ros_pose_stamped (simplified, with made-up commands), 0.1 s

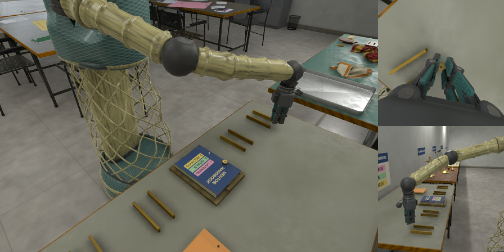R 853 154 60, 1 1 -100, 53 -85 0, 14. Base. Camera 964 -765 653, -43 66 -61, 84 55 0
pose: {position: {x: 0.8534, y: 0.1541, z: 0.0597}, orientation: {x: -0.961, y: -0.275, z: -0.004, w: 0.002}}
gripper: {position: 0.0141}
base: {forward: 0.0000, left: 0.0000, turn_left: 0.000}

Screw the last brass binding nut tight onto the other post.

pose: {position: {x: 0.8381, y: 0.1181, z: 0.0796}, orientation: {x: -0.961, y: -0.277, z: -0.002, w: 0.004}}
gripper: {position: 0.0000}
